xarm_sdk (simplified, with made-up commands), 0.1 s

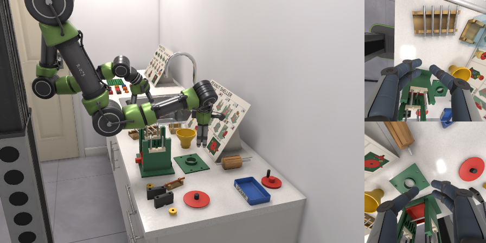R 577 -169 151, 0 0 -100, -41 -91 0, 24, tips 0 -21 145, 12 20 147, -12 20 147. L 408 150 183, 10 2 -99, 99 10 10, 15, tips 0 17 146, 12 -15 146, -12 -15 147. Base. Camera 124 -1182 709, 31 86 -39, 94 -33 3
right.set_servo_cartesian([577.5, -169.3, 151.0, 179.9, 0.2, -24.0])
right.set_gripper_position(163)
right.move_thumb(0.0, -21.0, 145.0)
right.move_index(11.5, 20.1, 146.7)
right.move_middle(-11.5, 20.3, 146.8)
left.set_servo_cartesian([408.3, 150.5, 183.1, 174.2, -0.4, 95.7])
left.set_gripper_position(102)
left.move_thumb(0.0, 17.0, 145.9)
left.move_index(11.5, -15.1, 146.4)
left.move_middle(-11.5, -15.4, 146.6)
base.move(0.0, 0.0, 0.0)

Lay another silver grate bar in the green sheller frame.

right.set_servo_cartesian([577.6, -169.5, 150.9, 179.9, 0.2, -24.0])
right.set_gripper_position(164)
right.move_thumb(0.0, -20.4, 144.9)
right.move_index(11.5, 20.2, 146.6)
right.move_middle(-11.5, 19.7, 146.7)
left.set_servo_cartesian([404.0, 212.9, 133.6, 172.2, -0.6, 99.2])
left.set_gripper_position(100)
left.move_thumb(0.0, 17.2, 145.9)
left.move_index(11.5, -14.8, 146.3)
left.move_middle(-11.5, -15.5, 146.5)
base.move(0.2, 0.0, 0.0)
